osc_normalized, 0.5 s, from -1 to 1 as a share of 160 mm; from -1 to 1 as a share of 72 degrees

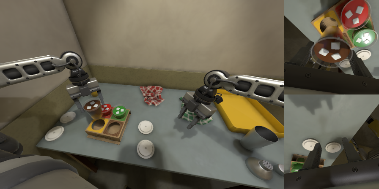R 422 -45 157, -23 20 -95, -66 -75 1, 48. L 315 368 188, -11 -16 -98, 83 -56 0, 80. Base. Camera 118 33 531, 69 29 -66, 39 -92 0

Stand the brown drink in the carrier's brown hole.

[0.000, 0.000, 0.000, 0.000, 0.000, 0.000, 0.12, 0.007, -0.488, 0.001, 0.000, 0.000, 0.000, -0.38, 0.000, 0.000, 0.000]
